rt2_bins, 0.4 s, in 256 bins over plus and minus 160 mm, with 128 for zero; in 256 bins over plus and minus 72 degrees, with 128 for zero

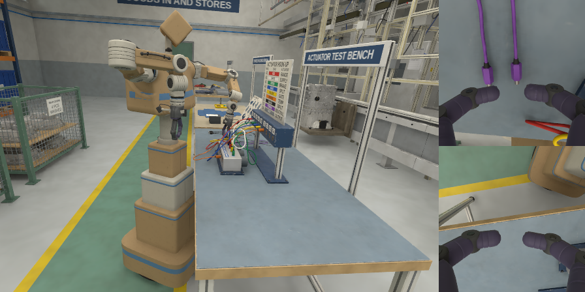R 299 -362 240, -1 0 -100, -29 96 0, 22, tips 0 -20 130, 0 19 131. L 252 342 59, -12 -9 -99, 64 -77 -1, 26, tips 0 21 130, 0 -21 130. Base. Camera 841 -1215 550, -35 88 -32, 92 39 5

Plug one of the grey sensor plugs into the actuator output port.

0 128 128 128 128 128 128 210 128 128 128 128 128 128 129 126 120 128 128 128 204 128 128 128 128 128 128 128 128 128
